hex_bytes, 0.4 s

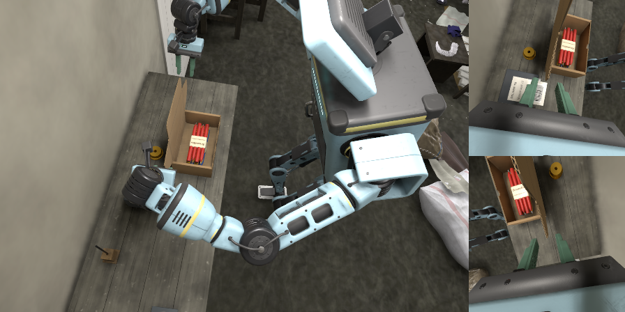R -93 793 726, -4 96 -26, -99 0 14, 35. L -136 824 355, 7 83 56, 99 0 -12, 35. Base. Camera 1022, 9 89 45, 99 -10 0

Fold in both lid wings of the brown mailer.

80F7F89DC7EC7FD7DEAEE7FB8209A5800800800ADB800800800
